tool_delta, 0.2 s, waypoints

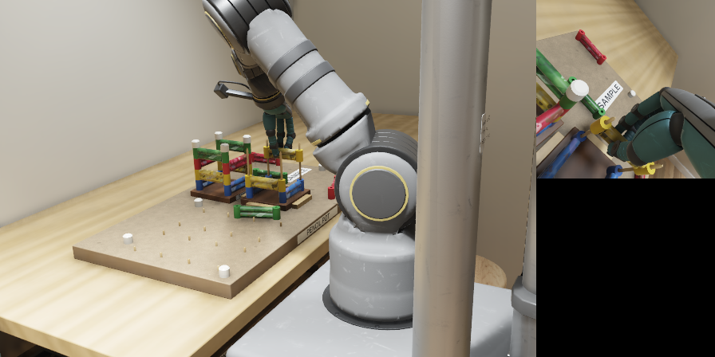R 5 315 1156, -3 100 -4, 50 5 86, 7, tips 12 28 105, 17 48 105, 3 48 105. Base. Camera 1230, -1 31 95, 100 5 0

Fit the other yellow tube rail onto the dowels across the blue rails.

R499502530500500500493t500507498i500496499m500497499 B500500500
